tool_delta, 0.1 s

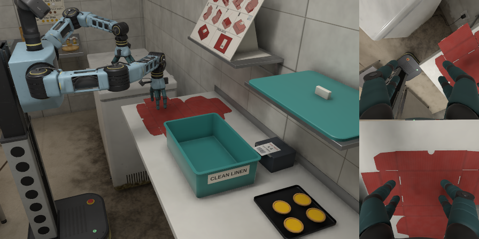R -115 650 1360, 0 100 0, -34 0 94, 88, tips 19 -54 132, 19 50 133, -19 50 133, -19 -50 133. L -317 562 1602, -1 100 0, 95 1 -31, 88, tips 19 54 132, 19 -50 133, -19 -50 133, -19 50 133. Base. Camera 1602, -1 48 87, 100 1 0

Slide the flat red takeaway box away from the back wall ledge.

R501508535500500500514t500494499i500509497m500509497r500491497 L497549527498500447515t500505499i500490497m500490497r500510497
